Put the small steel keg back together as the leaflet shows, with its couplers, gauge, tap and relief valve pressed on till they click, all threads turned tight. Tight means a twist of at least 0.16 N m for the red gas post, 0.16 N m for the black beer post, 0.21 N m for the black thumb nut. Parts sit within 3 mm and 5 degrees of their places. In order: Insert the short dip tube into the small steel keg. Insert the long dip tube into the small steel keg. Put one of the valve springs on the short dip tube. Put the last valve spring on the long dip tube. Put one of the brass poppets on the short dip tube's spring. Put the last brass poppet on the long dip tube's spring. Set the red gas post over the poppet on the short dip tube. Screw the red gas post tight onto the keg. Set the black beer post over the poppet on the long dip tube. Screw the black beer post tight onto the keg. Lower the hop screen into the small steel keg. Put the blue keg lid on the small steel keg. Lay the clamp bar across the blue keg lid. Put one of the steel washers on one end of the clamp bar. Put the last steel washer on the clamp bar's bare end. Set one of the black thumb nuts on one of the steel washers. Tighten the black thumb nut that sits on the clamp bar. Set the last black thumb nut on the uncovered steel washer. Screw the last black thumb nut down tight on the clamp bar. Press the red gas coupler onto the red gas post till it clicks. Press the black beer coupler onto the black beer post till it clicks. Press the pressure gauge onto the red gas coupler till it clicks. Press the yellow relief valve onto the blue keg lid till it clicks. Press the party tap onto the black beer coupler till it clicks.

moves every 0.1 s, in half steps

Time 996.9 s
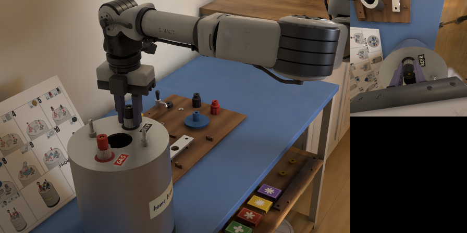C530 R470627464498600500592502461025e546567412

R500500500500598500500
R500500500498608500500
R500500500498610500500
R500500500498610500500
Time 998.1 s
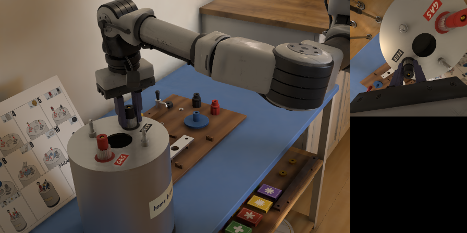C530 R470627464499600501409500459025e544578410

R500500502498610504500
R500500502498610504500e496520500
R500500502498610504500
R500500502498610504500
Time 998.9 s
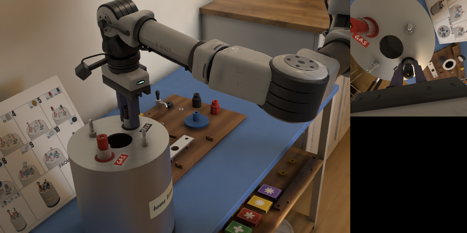C530 R470627464499600501442499581025e543583410

R500500502500554502500
R500500502500554502500
R500500502500554502500
R500500502500556502500
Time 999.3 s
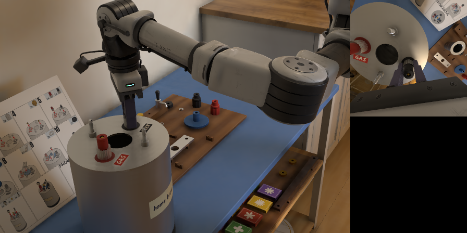C530 R470627464499600501477499597025e543584410

R500500502500548502500
R500500500500482500500
hold
hold
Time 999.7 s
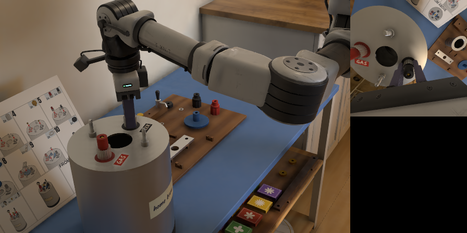C530 R470627464499600501480499598025e543584410

hold
hold
R500500500500498500540
R500500500500498500540
R500500500500498500540
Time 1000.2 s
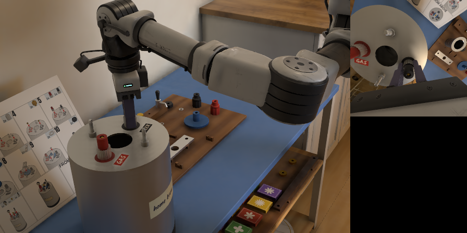C530 R470627464499600501479499598032e543584410

R500500500500498500540
R500500500500498500540
R500500500500500500538
hold
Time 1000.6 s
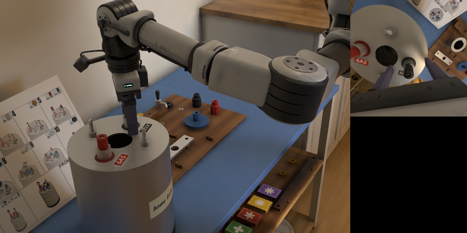C530 R470627464499600501479499598090e543583410

hold
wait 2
R500490500
R500470500
R499448508500498500500e501444508
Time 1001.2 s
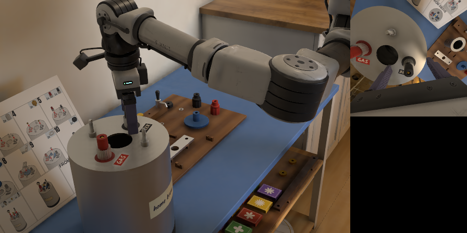C530 R470625464500600501479499598092e543582410

R497428526500492500500e492428519
R496430554500486500500
R492458588500480500500
R490488608500476500500
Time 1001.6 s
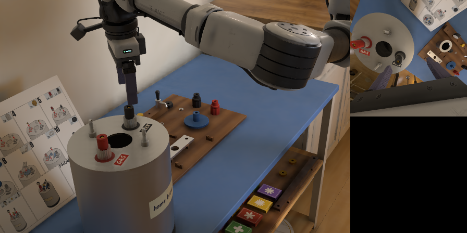C530 R469612474499600501470499595092e538571416

R489502615500472500500
R489512613500470500500
R489526611500468500500
R490546606500466500500
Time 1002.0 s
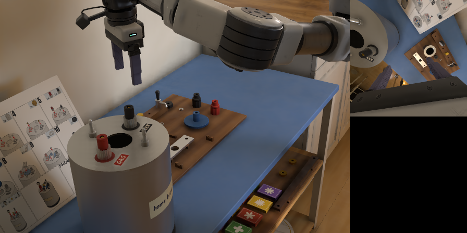C530 R468615498500600500451500587092e526569429

R493564596500464500500
R493578582500462500500
R494590570500462500500
R495598560500462500500
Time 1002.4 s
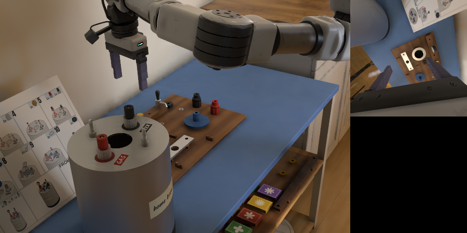C530 R466630516500600499429501571092e517574441

R496602556500464502500
R496602552502466502500
R496598548502468500500
R496588538500472500500
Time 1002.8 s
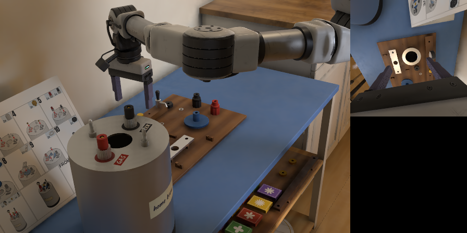C530 R466651527501600500414500551092e511583449

R497576524500482500500
R499558512500492502500
R500538504
R500520502
